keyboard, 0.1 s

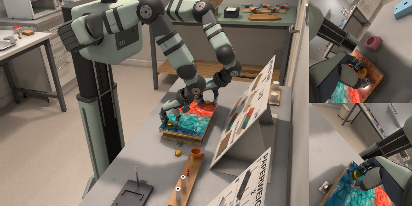R 19 633 950, -1 100 0, -88 -1 48, 36, tips 13 15 105, 18 64 106, 4 64 105, -10 64 102. L 184 634 1099, -2 100 -1, 87 2 -49, 37, tips 12 -14 104, 18 -64 105, 4 -63 106, -10 -64 102. Base. Camera 700, -3 49 87, 100 7 0

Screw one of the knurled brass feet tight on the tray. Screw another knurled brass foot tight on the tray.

R> x3 thumb 0 3 0 index 0 -2 0 middle 0 -3 0 ring 0 -3 0 L> x3 thumb 0 -3 0 index 0 2 0 middle 0 3 0 ring 0 3 0
